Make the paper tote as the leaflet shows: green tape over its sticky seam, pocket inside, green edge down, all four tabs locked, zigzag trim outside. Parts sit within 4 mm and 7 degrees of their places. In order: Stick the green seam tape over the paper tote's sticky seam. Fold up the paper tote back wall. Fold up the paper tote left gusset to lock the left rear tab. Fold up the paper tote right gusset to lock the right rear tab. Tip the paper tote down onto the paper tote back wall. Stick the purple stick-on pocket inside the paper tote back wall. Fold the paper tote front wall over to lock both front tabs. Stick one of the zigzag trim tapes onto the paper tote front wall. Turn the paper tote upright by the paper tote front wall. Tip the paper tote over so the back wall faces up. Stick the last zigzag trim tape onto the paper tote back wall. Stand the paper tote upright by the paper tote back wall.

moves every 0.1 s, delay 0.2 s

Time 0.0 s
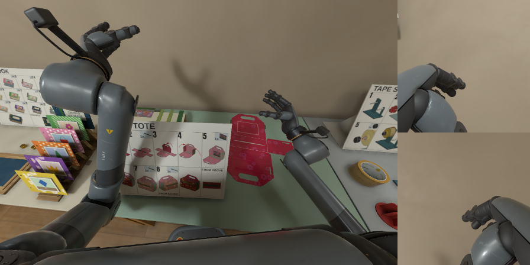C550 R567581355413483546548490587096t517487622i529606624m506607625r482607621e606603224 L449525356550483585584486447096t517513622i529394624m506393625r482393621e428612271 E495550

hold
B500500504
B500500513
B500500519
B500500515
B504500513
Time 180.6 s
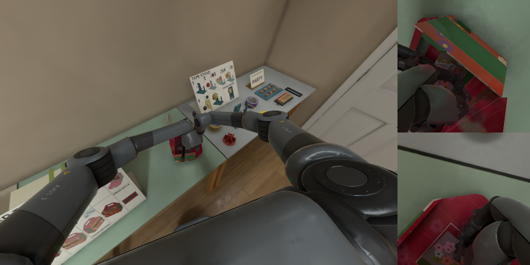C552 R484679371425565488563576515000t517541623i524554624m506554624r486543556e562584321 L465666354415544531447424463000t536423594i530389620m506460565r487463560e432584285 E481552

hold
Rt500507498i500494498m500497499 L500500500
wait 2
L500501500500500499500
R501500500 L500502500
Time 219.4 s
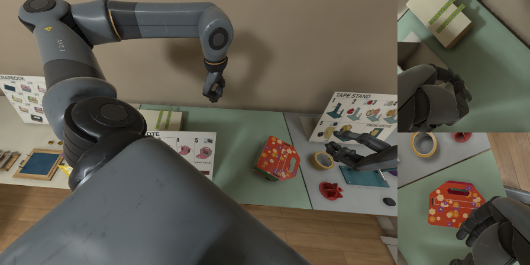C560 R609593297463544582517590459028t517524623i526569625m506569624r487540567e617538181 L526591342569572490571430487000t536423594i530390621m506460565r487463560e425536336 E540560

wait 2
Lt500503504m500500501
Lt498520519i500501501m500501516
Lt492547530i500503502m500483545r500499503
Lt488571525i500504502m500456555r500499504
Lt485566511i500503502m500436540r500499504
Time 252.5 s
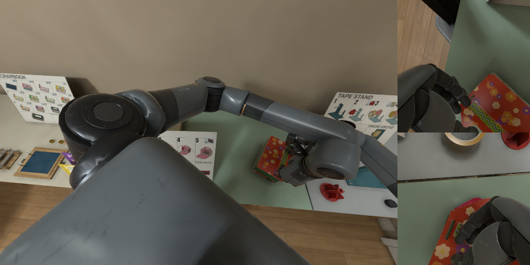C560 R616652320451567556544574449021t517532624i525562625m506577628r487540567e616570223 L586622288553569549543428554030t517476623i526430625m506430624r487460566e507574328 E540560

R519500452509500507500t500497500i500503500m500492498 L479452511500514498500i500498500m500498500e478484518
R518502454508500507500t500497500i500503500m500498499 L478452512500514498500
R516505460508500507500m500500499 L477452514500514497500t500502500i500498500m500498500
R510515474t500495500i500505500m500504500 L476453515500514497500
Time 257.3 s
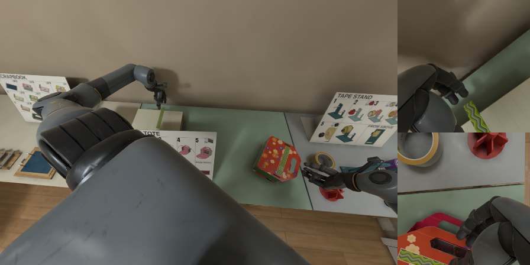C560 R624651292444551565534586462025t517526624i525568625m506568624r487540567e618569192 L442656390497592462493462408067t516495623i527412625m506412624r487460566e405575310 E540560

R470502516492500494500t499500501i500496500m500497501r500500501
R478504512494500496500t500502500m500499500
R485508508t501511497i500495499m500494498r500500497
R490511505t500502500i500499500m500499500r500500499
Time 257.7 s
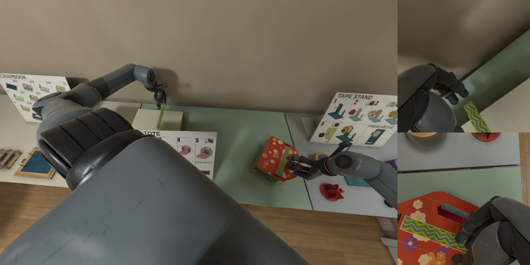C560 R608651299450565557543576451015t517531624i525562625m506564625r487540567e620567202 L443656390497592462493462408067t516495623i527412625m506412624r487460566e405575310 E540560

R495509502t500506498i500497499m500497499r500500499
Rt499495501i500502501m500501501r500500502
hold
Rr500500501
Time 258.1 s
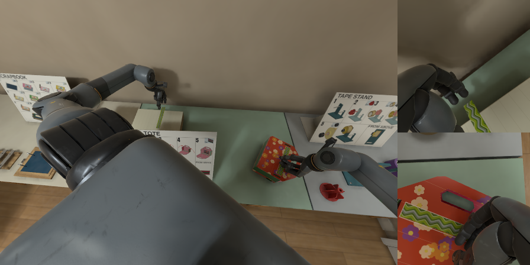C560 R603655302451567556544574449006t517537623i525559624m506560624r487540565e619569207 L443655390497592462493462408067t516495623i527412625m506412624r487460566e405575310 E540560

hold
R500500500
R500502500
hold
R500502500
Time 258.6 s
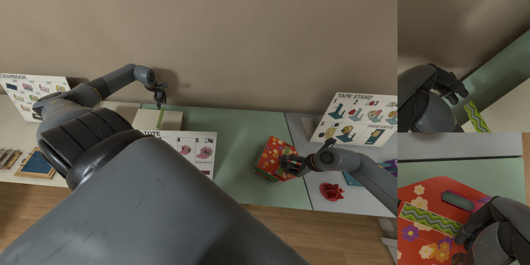C560 R603655302451567556544574450011t517533623i525561625m506561624r487540567e619569207 L443656390497592462493462408067t516495623i527412625m506412624r487460566e405575310 E540560

R500502500
hold
Rm500502501
hold
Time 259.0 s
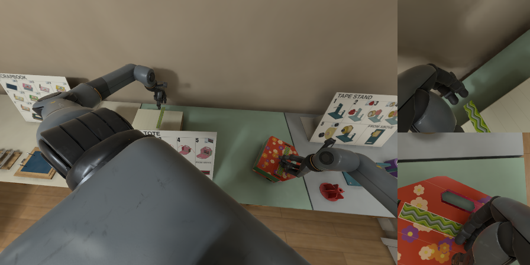C560 R604656302451567556544574450011t517533623i525561625m506560624r487540567e619570208 L443656390497592462493462408067t516495623i527412625m506412624r487460566e405575310 E540560

Rm500503501
hold
R500499500m500504501
R505491497
R513483493t500497501i500503500m500506501
R527485487t500497500m500502500
R539494480
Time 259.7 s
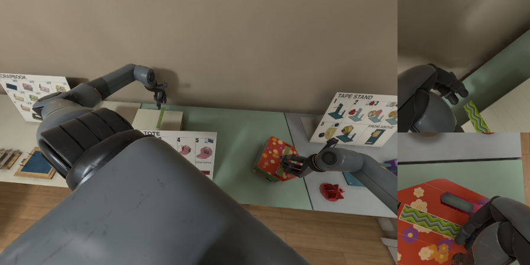C560 R605653301451567556544574450013t517533623i525561625m506563625r487540567e619569206 L443656390497592462493462408067t516495623i527412625m506412624r487460566e405575310 E540560

R545499478t500497500i500503500m500501500
R544500479501499501500
R533506484505499504500t500496500i500504499m500503499
R519513491509500508500t500498500i500502500m500501500
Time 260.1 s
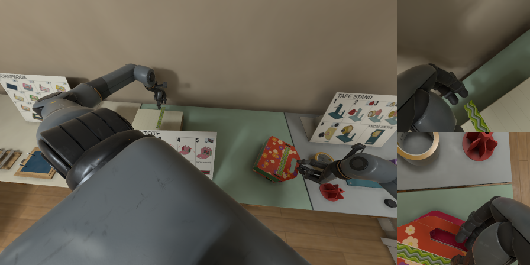C560 R622650293451567556544574450019t516529623i525565625m506565625r487540567e620565200 L443655390497592462493462408067t516495623i527412625m506412624r487460566e405575310 E540560

R508517495512501510500t500495500i500504500m500504500
R503517498512501510500
R501511499508500506500
R501504500503500502500
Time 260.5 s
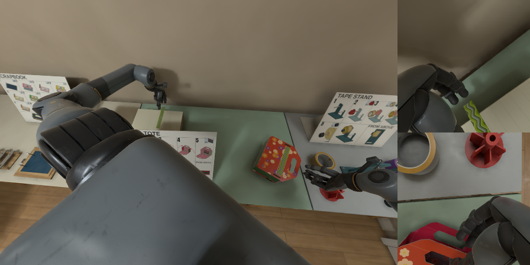C560 R629656289443552564534585461027t516525624i525569625m506569625r487540567e618570194 L443656390497592462493462408067t516495623i527412625m506412624r487460566e405575310 E540560

hold
hold
hold
hold
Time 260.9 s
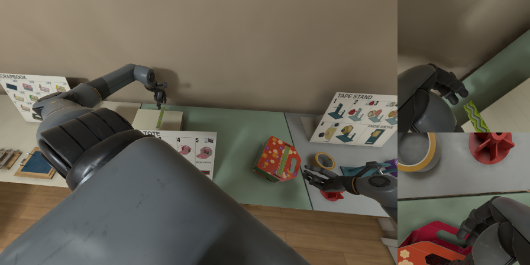C560 R630657290441547566531588465030t516523624i526570625m506570625r487540567e616574193 L443656390497592462493462408067t516495623i527412625m506412624r487460566e405575310 E540560

R494504505t501503500i500499500m500499500
R488508511t501509498i500496499m500496498r500500498
R487508513t500506500i500495500m500495500r500500499
R491506511t500501500i500498500m500498500r500500501
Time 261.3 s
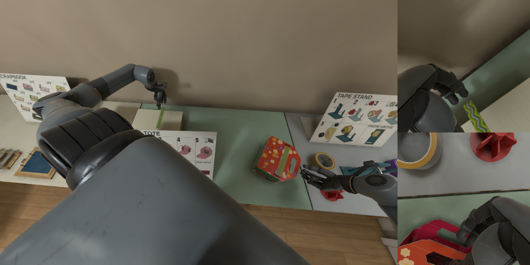C560 R628659291441547566531588465028t517524624i526569625m506570625r487540567e616575194 L443655390497592462493462408067t516495623i527412625m506412624r487460566e405575311 E540560

R495503506t500506499i500497500m500497500r500500499
Rt500499500i500499500m500498500r500500501
Rt500504499i500497499m500497499r500500499
Rt501510497i500494498m500494498r500500498
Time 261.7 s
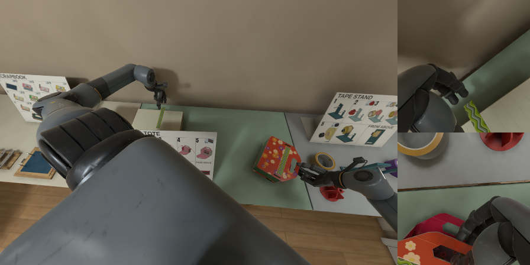C560 R624661295441547566531588465017t517531623i525565624m506565624r487540566e616577197 L443656390497592462493462408067t516495623i527412625m506412624r487460566e405575310 E540560

Rt500501501i500497501m500497501r500500501
Rt500502500i500499500m500499500r500500501
Rt501510497i500495499m500495498r500500498
Rt500500501i500497500m500497500r500500501
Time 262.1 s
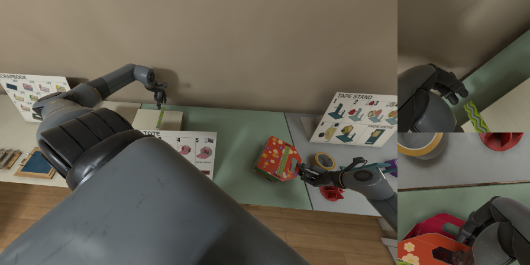C560 R624661295441547566531588465009t517535622i525561624m506561624r487540566e616577197 L443656390497592462493462408067t516495623i527412625m506412624r487460566e405575310 E540560

Rt500498501i500501501m500500501r500500501
Rt500504499i500498499m500498499r500500499
Rt502518493i499491497m500491496r500500497
Rt502520492i499489496m500489495r500500497
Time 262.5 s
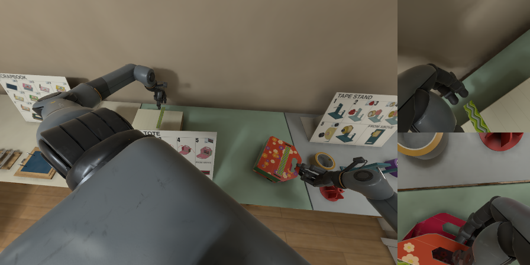C560 R624661295441547566531588465006t517537622i525559624m506559624r487540566e616577197 L443656390497592462493462408067t516495623i527412625m506412624r487460566e405575310 E540560

Rr500500497
Ri499491497m500491496r500500497
Rt503516493m500490496r500500497
Rr500500497
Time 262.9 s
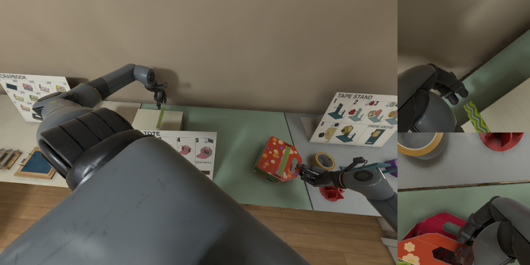C560 R624661295441547566531588465000t517542621i524556623m506556623r487540562e616577197 L443656390497592462493462408067t516495623i527412625m506412624r487460566e405575310 E540560

Rt503517492i499490496
Rt503518492m500490495r500501498
hold
hold
R489485508502500498500r500501499
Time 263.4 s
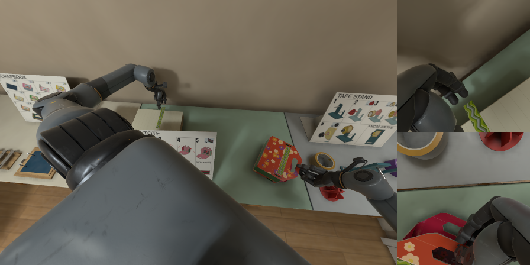C560 R624661295441547566531588465000t517542621i524556623m506556623r487541558e616577197 L443656390497592462493462408067t516495623i527412625m506412624r487460566e405575310 E540560

R477469516505500495500
R472465519505499494500
R470468519504498494500
R469472520498498490500
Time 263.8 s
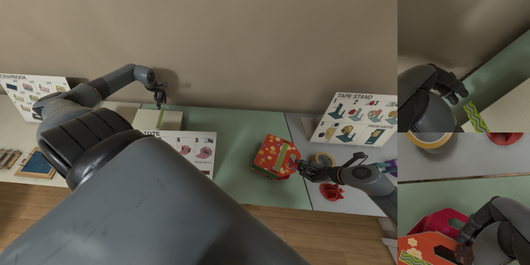C560 R618652299444546568536588469000t517542621i524555623m506555623r487542557e617573195 L442655390497592462493462408067t516495623i527412625m506412624r487460566e404575310 E540560

R470478521491498485500
R470482522487499482500
R470485521487500481500
R469487522487500481500
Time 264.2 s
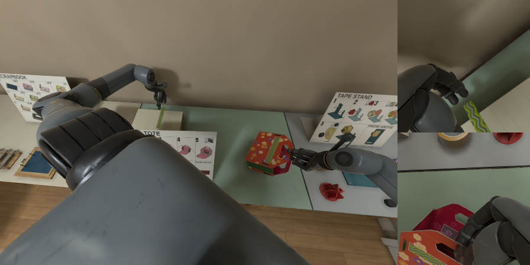C560 R605642308451560563552578465000t518542621i524555623m506554622r487542557e620565201 L443655390497593462493462408067t516495623i527412625m506412624r487460566e404575311 E540560

R468490522486500481500
R468493522486500481500
R468496522487500481500
R468498522487501481500
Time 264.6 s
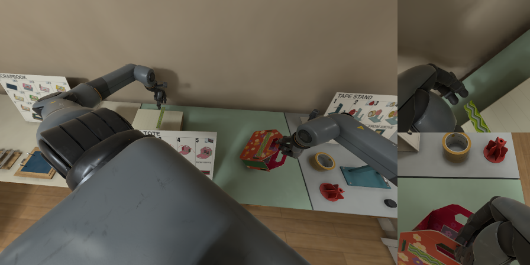C560 R592637317472582549571552452000t518542621i524555623m506554622r487542557e619561224 L443656390497592462493462408067t516495623i527412625m506412624r487460566e405575310 E540560

R470499520487503481500
R474500514487507483500
R478501509489513486500
R488501501492518491500t502519492i499490496m500493497r500501499e466504529
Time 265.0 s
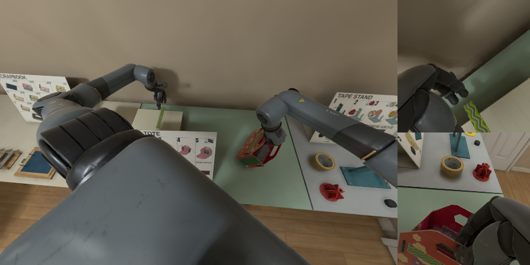C560 R579637325499595532579520443000t518542621i524555623m506554622r487542557e605560251 L443656390497592462493462408067t516495623i527412625m506412624r487460566e405575310 E540560

R498501495495522495500e478498517
R504501491497524497500e486495511
R506501489498524498500e491495507
R507501489498523499500e495496504
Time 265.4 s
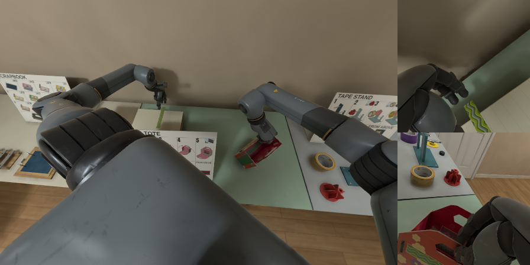C560 R576637325518597518560504420000t517542622i524556623m506554623r486543556e590561265 L443656390497592462493462408067t516495623i527412625m506412624r487460566e405575310 E540560

R508500489499523500500e498497503
R509500488499524500500e502497499
R511499486499524500500e506496496
R512499485499523500500e509500494
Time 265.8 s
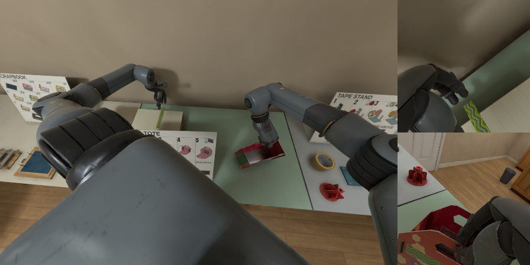C560 R579638320525597508528501404000t517542622i524556623m506554623r486543556e587559267 L443656390497592462493462408067t516495623i527412625m506412624r487460566e405575310 E540560

R512500484499524500500
R511501482500524500500
R512501481500524500500
R512501480500524500500
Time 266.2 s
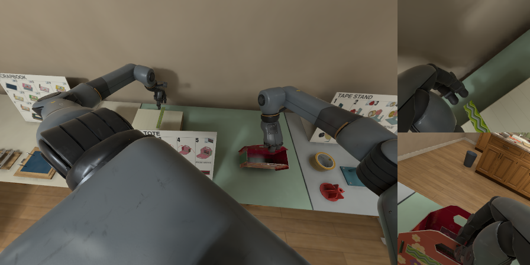C560 R584637313526597498492500400000t517542622i524556623m506554623r486543556e591559264 L443655390497592462493462408067t516495623i527412625m506412624r487460566e405575310 E540560

R511501480500524500500
R511505481500522500500
R509509483500519500500
R505507490500511501500
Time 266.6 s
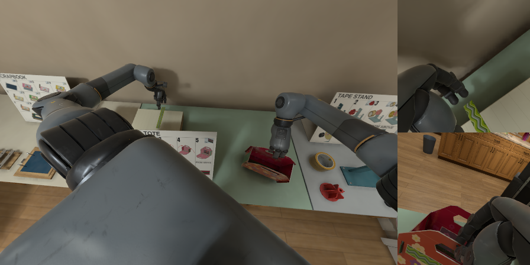C560 R589638304524596489456500410000t517542622i524556623m506554623r486543556e599562257 L443655390497592462493462408067t516495623i527412625m506412624r487460566e405575310 E540560

R501502497500504501500
hold
R500501500
hold
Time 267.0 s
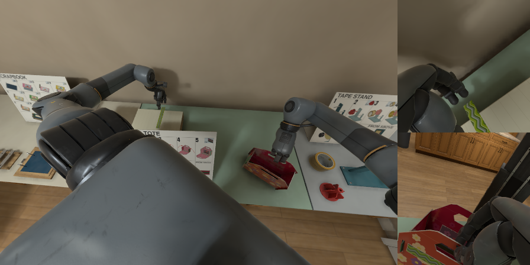C560 R591640300521597486444500417000t517542622i524556623m506554623r486543556e603564252 L443655390497592462493462408067t516495623i527412625m506412624r487460566e405575310 E540560

R500503500
R500505500
R500499499
R500499499
hold
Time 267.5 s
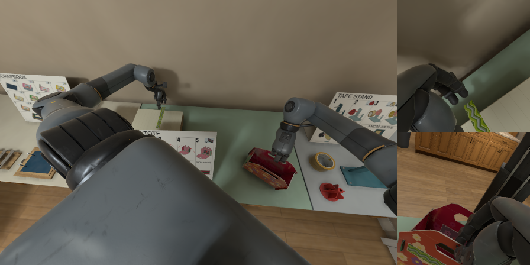C560 R591640300521597485444500417000t517542622i524555623m506554623r486543556e603564252 L443655390497592462493462408067t516495623i527412625m506412624r487460566e405575310 E540560

hold
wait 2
R503502502
R507503505
R509504507
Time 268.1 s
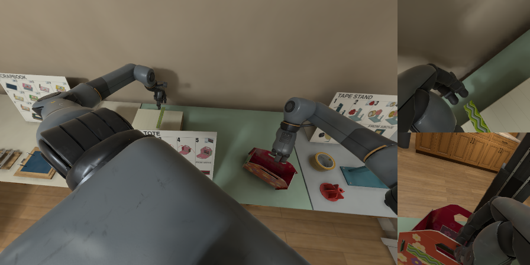C560 R591640300521597486444500417000t517542622i524555623m506554623r486543556e603564252 L443655390497592462493462408067t516495623i527412625m506412624r487460566e405575310 E540560

R508503507t501514494i499492497m500494497
R505502504t500505498i500497499m500498499
Rt500499500i500501500m500501500
Rt500499500
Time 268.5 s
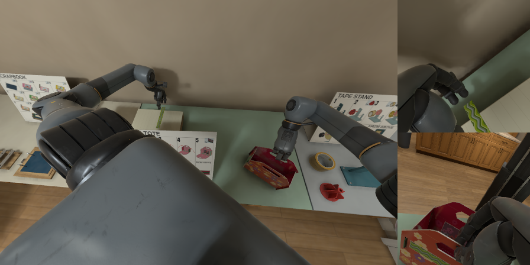C560 R594641303521597485444500417000t517542622i524556623m506554623r486543556e601565254 L443655390497592462493462408067t516495623i527412625m506412624r487460566e405575310 E540560

Rt500499500i500502500m500502500
Rt500499500i500503500m500503500
Rt500498500
hold
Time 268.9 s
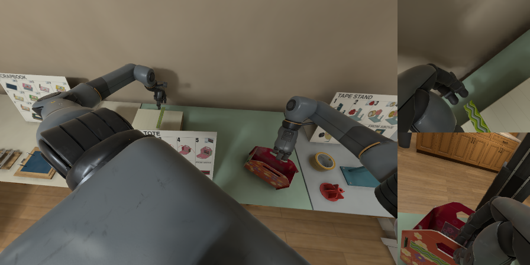C560 R595642303521597486444500417001t517539622i524557624m506556623r486543556e601565254 L443655390497592462493462408067t516495623i527412625m506412624r487460566e405575310 E540560

Rt500498500i500501500m500502500
Rt500494501i500504501m500505501r500498504
R500499500t500493501i500504501m500506501r500497506
Rt500493501i500504501r500498507
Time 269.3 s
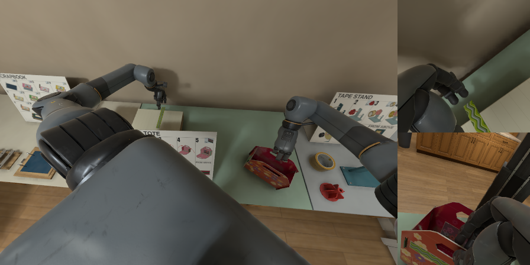C560 R595642303521597486444500417006t517537622i525560624m506559623r486543556e601565254 L443655390497592462493462408067t516495623i527412625m506412624r487460566e405575310 E540560

Rr500499506
Rr500500504
R500498500t500497500i500503500m500502500r500500503
R497488502t500496500i500504500m500504500
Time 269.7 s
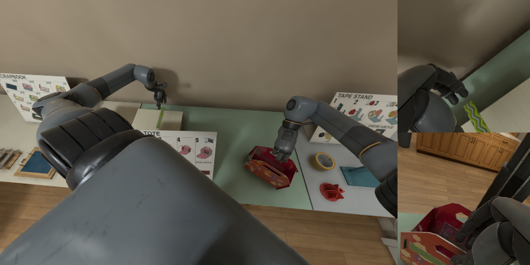C560 R595641303521597486444500417018t517530623i525564625m506564624r487540565e601565254 L443655390497592462493462408067t516495623i527412625m506412624r487460566e405575310 E540560

R494477503500499500500t500497500i500503500m500503500
R494478500500492500500t500497500i500503500m500503500
R495485496500484500500e504480501
R496492494499477500500e501478505
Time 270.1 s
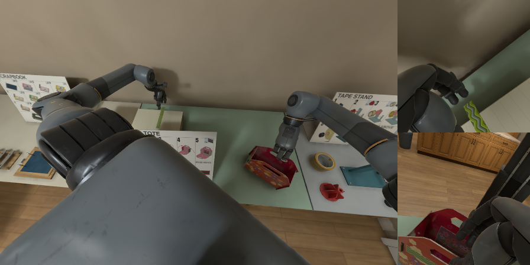C560 R593635304522597486446500416025t517526623i525568625m506568624r487540567e602562254 L443655390497592462493462408067t516495623i527412625m506412624r487460566e405575310 E540560

R497496495499473500500e499476505
R497498494500471500500e500480504
R497498493500471500500t500499500e502483500
R498498492499470500500
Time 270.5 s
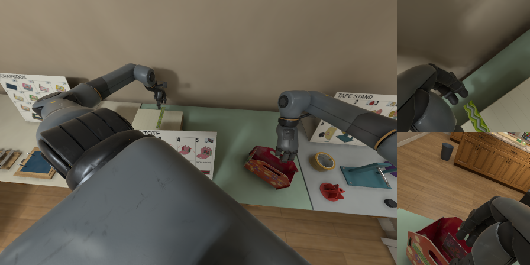C560 R591632302526597495480500402028t517525623i526569625m506569624r487540567e603553256 L443655390497592462493462408067t516495623i527412625m506412624r487460566e405575310 E540560

R498498493499471500500
R498499492500471500500
R497499493500471501500
R498499493499471500500
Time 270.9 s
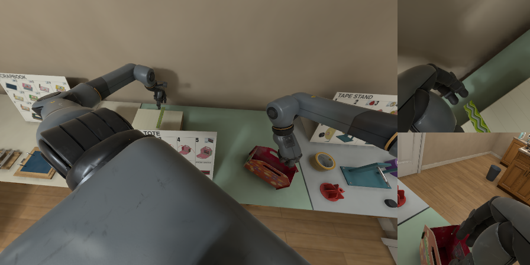C560 R590631300526596506525499403029t517524623i526569625m506569624r487540567e604546255 L443655390497592462493462408067t516495623i527412625m506412624r487460566e405575310 E540560

R498500493500471500500
R498500492500471500500
R498500492499471501500
R499500493500471501500
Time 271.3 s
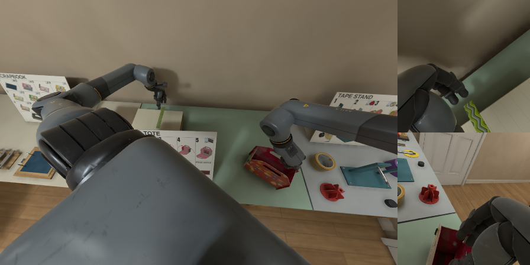C560 R589631297520596517565500424029t517524623i526569625m506569624r487540567e606539252 L443655390497592462493462408067t516495623i527412625m506412624r487460566e405575310 E540560

R499500493500471500500i500501500m500501500
R498500493500471500500
R498501494500471500500
R499501493500471500500
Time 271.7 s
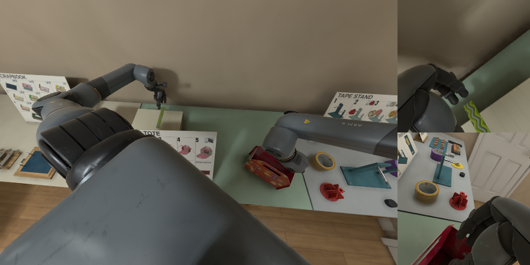C560 R588631294511597524592499461029t517524623i526570625m506570624r487540567e608532247 L443655390497592462493462408067t516495623i527412625m506412624r487460566e405575310 E540560

R499501493500471501500
R498501494500471501500e505484482
R498501494500471500500e504484482
R499501494500471500500e504485480
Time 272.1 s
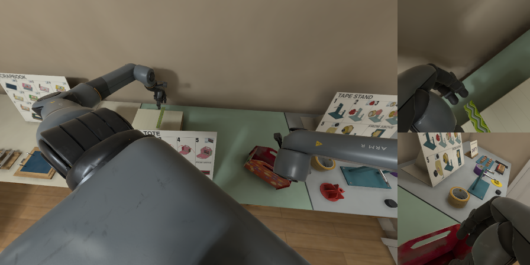C560 R587632292499597526600500505030t517524623i526570625m506570624r487540567e611526240 L443655390497592462493462408067t516495623i527412625m506412624r487460566e405575310 E540560

R499502494500471500500
R498502494500471501500
R498501494500472501500e507493471
R498501495500471501500e510501463
